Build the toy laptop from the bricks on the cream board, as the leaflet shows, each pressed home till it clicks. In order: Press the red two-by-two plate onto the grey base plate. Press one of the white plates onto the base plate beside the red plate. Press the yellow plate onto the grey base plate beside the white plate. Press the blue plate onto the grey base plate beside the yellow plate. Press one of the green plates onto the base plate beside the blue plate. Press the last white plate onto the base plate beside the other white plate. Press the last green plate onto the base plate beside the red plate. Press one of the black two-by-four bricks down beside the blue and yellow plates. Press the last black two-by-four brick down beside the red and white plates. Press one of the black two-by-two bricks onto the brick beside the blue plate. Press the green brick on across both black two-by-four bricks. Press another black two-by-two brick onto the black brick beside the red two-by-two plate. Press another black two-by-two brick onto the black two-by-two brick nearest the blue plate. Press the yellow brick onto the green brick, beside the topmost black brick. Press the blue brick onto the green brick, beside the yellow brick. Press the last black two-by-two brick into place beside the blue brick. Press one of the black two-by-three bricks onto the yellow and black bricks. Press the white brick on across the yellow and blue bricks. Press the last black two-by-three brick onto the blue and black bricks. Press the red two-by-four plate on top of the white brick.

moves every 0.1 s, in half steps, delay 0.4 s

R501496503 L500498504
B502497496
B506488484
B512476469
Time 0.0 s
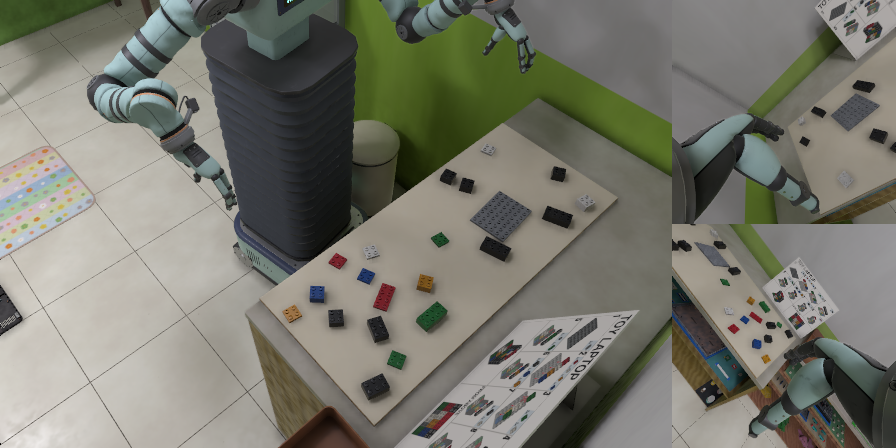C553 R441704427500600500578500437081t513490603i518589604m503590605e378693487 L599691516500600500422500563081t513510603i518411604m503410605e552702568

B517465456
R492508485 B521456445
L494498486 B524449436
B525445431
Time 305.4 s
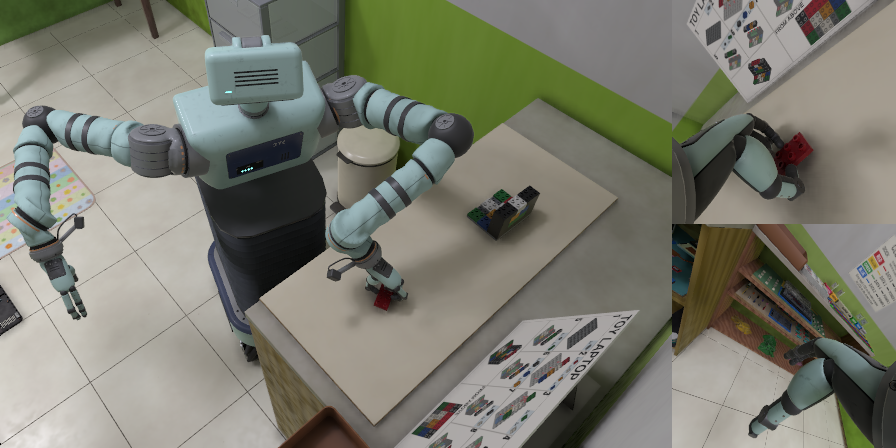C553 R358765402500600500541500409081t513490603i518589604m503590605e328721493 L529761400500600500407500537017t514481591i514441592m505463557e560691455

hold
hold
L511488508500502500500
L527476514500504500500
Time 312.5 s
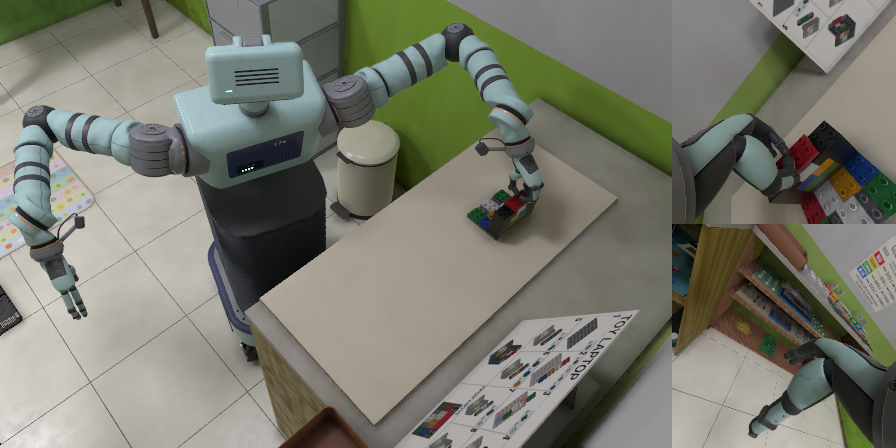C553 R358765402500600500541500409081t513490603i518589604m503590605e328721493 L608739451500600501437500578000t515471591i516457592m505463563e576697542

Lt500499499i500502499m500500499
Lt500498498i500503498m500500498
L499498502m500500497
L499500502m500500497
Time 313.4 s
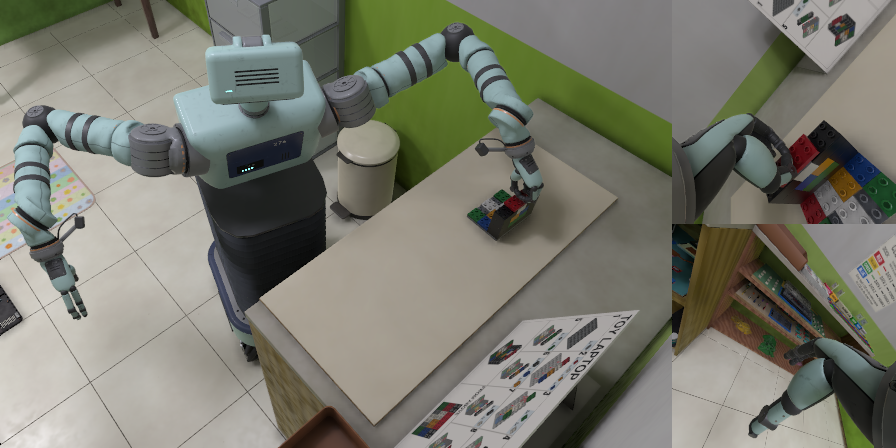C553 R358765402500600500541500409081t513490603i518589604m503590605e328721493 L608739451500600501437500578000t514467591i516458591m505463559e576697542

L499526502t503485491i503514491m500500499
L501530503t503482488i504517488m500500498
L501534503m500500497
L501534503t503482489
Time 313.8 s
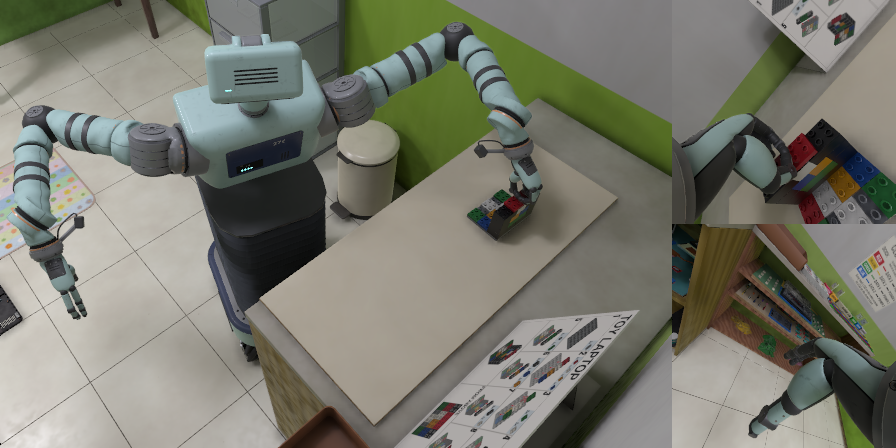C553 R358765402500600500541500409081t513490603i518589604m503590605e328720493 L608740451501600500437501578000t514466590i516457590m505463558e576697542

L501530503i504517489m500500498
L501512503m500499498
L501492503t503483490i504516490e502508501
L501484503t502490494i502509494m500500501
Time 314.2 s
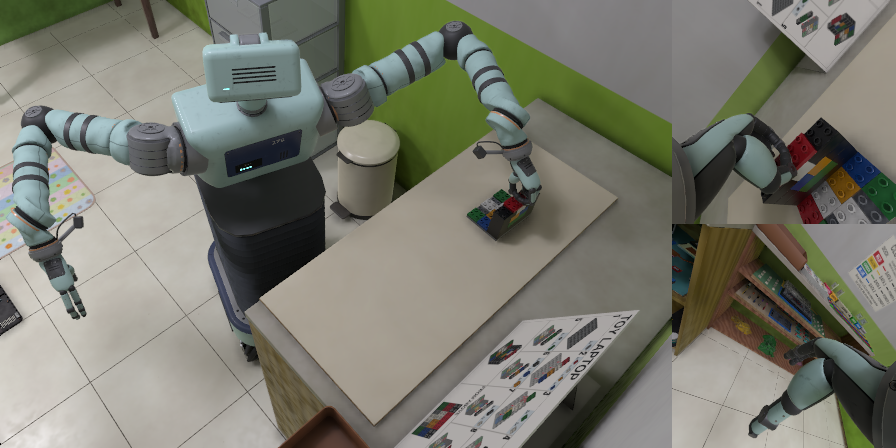C553 R357765402501600500541500409081t513490603i518589604m503590605e328720492 L608741451501600498437502578000t515466589i516457589m506463555e576697542

L499480502t500502499i499494499m500501504
Lt499513500i498484501m500500506
Lt499515501i498483501m500500504
hold
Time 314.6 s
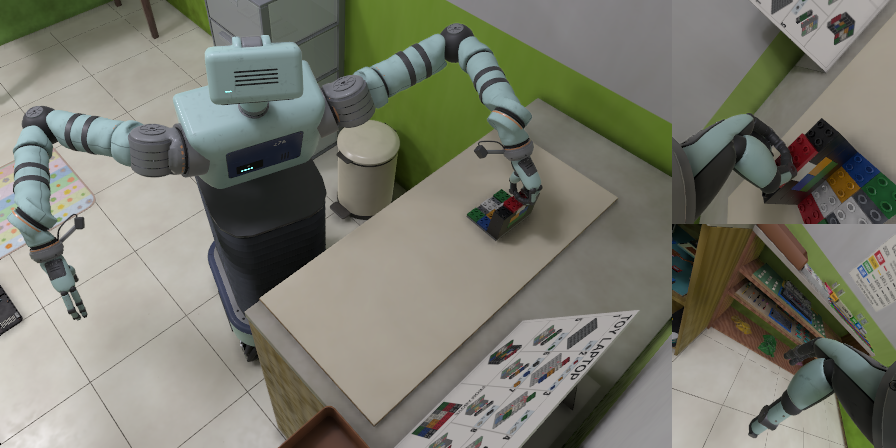C553 R358765401500600501541500409081t513490603i518589604m503590605e328721492 L608741451500600500437500578000t515466590i516458591m506462553e576698542

Li499495500m500501504
L501498503
hold
L498488504t499506500i499494500
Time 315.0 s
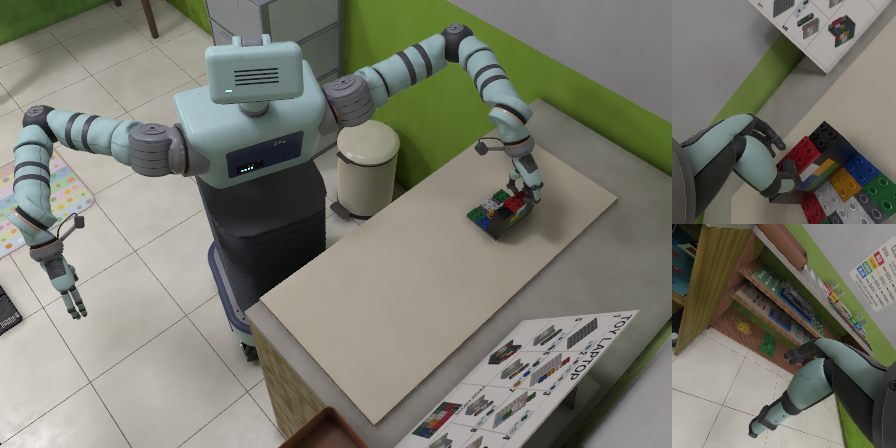C553 R358765402500600500541500409081t513490603i518589604m503590605e328720493 L608739452500600500437500578012t514477590i514443591m506463559e576698542

L496476503t499511501i499489501
L486462504t499514507i499484508
L471450512t500515512i500486513
L454446519t500512511
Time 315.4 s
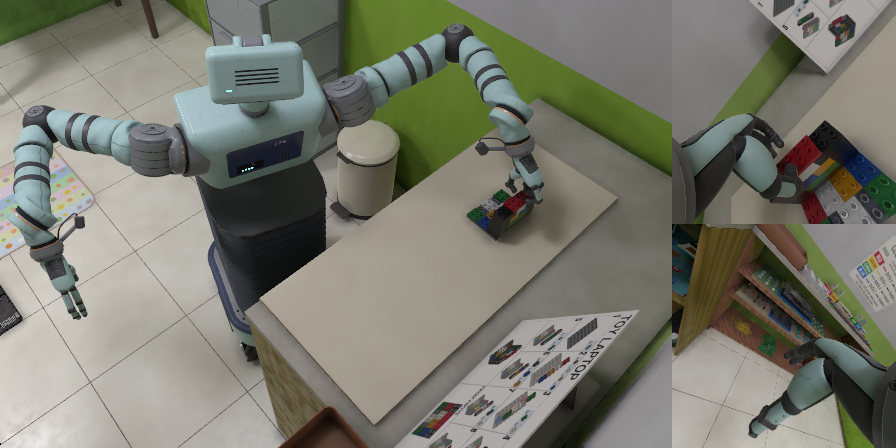C553 R358765402500600500541500409081t513490603i518589604m503590605e328720493 L608738452500600501437500578016t514481590i514441591m506464562e576698542

L442450524i500497505
L440458523i500498501
L446466521
L457474518i500499500
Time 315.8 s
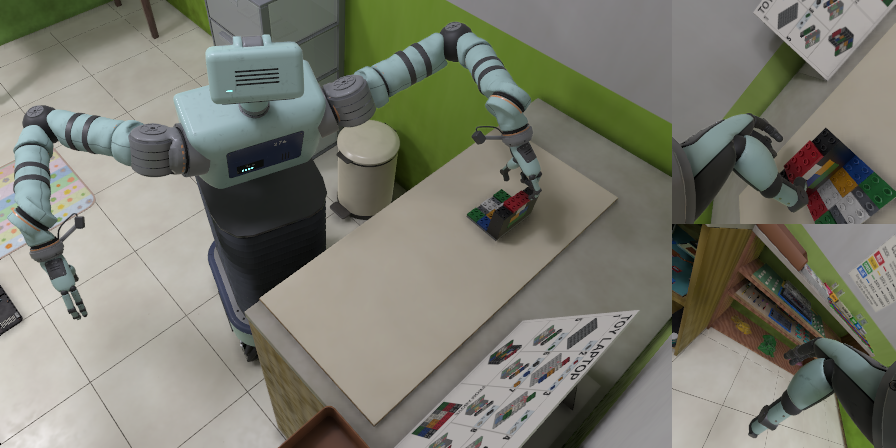C553 R358765402500600500541500409081t513490603i518589604m503590605e328720493 L604730453501600500437500578042t513497600i513422602m506464562e575698543

L468482513
L479488509
hold
hold
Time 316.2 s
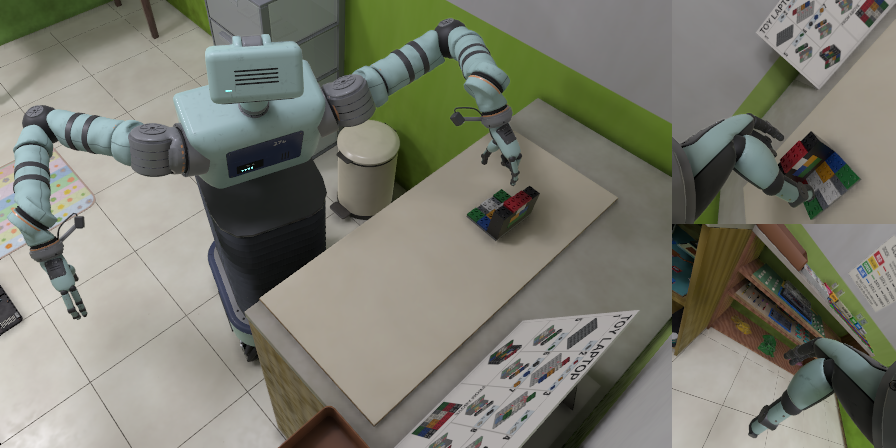C553 R358765402500600500541500409081t513490603i518589604m503590605e328720493 L592722458501600500437500578047t513501604i513419604m506464562e573698547

hold
hold
hold
hold
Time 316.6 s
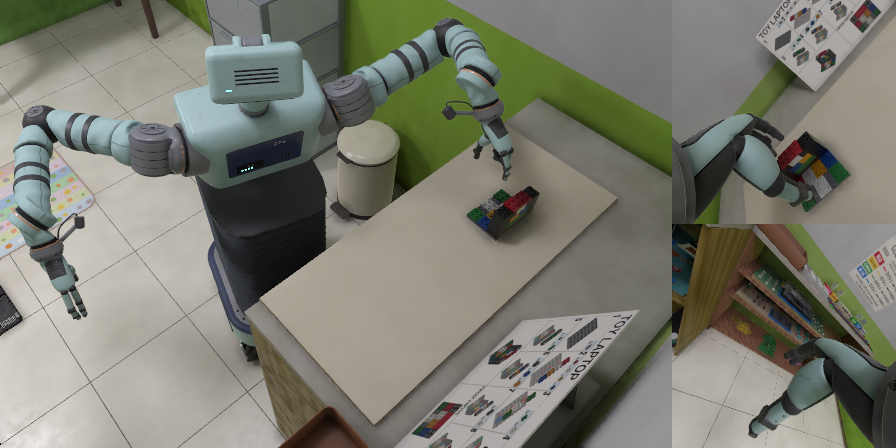C553 R358765402500600500541500409081t513490603i518589604m503590605e328720493 L588720459501600500437500578048t513502604i513419604m506464562e572698548

hold
hold
hold
hold
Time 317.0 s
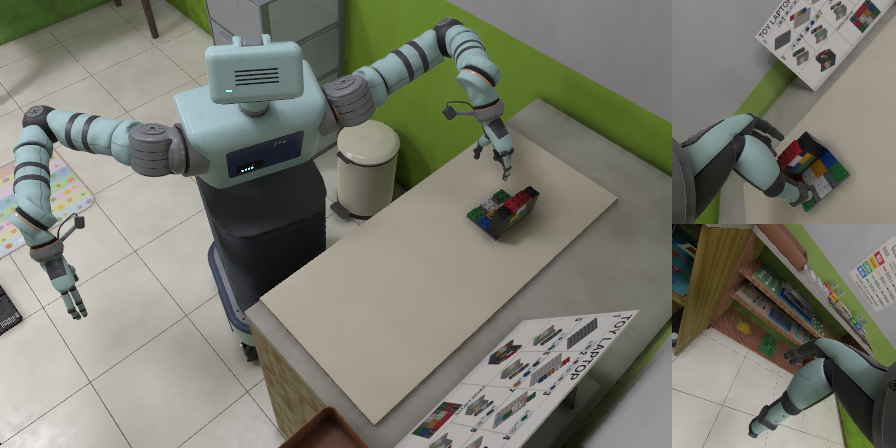C553 R358765402500600500541500409081t513490603i518589604m503590605e328720493 L588720459500600501437500578048t513502604i513419604m506464562e572698548

hold
hold
hold
hold
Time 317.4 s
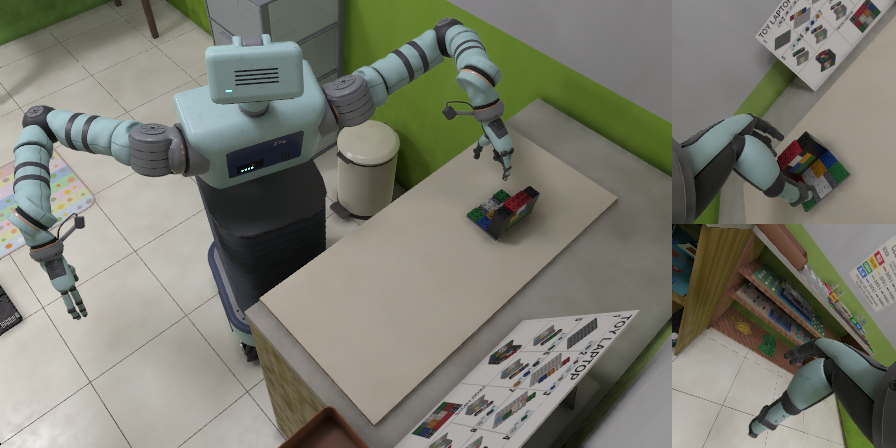C553 R358765402500600500541500409081t513490603i518589604m503590605e328720493 L588720459500600501437500578048t513502604i513419604m506464562e572698548

done
